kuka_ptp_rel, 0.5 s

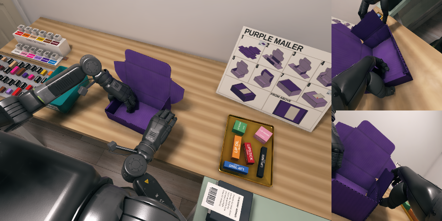R joints -1 27 -52 123 -64 -68 76, 388 -119 88, 71 -10 -69, 69 -9 72, 52, tips 16 12 125, 21 79 125, 4 79 125, -12 79 122, -28 81 110. L joints 36 24 -39 87 67 -81 -54, 441 88 18, -1 4 -100, -3 100 4, 49, tips 15 -13 125, 22 -78 125, 4 -78 125, -12 -74 122, -27 -76 109. Torso joints 335. Base. Camera 9 -253 754, 54 18 -83, 33 -94 2

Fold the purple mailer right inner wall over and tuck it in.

R: PTP_REL {A1 3.99, A2 14.42, A3 -0.23, A4 1.22, A5 7.71, A6 20.14, A7 6.36}
R: GRIP(50.5)
R: SET_thumb({thumb_x -1.3, thumb_y 2.1, thumb_z -0.1})
R: SET_middle({middle_x 0.0, middle_y 1.6, middle_z 0.0})
L: PTP_REL {A1 0.00, A2 0.03, A3 0.02, A4 0.07, A5 0.01, A6 -0.03, A7 0.04}
L: GRIP(48.9)
